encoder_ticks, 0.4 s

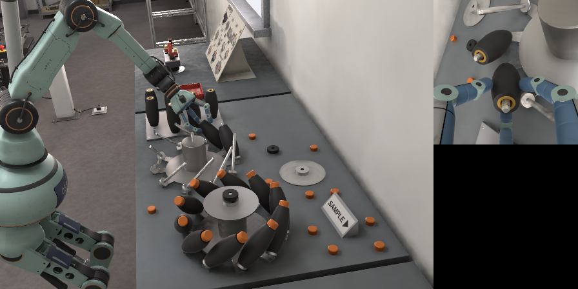R joints -23 28 109 -87 39 -66, 562 89 95, 60 -38 -70, -71 14 -69, 42, tips 0 -28 146, 25 15 146, -25 15 146. Torso joints 219. Base. Camera 542 -1419 895, 3 86 -51, 99 -8 -7
1788,2369,3283,1053,2492,1293,42,0,-28,146,25,15,146,-25,15,146,219,0,0,2048

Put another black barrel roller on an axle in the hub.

1730,2296,3294,1223,2555,1239,57,0,-36,146,31,18,146,-32,19,146,219,0,0,2048
